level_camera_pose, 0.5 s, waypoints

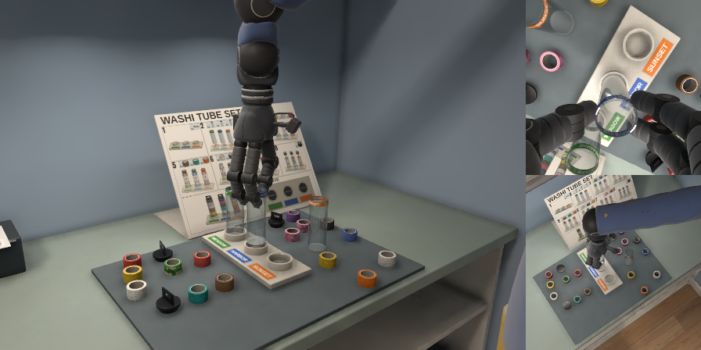R -10 295 843, 0 100 0, -45 0 -89, 30, tips 0 -27 176, 15 27 178, -15 25 177. Base. Camera 442, 0 29 96, 100 -1 0
R498574461500600500455500411030t500500500i500500500m500500500 B500500500

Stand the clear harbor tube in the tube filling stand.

R497576461500600497455497411015t500508498i500493498m500494499
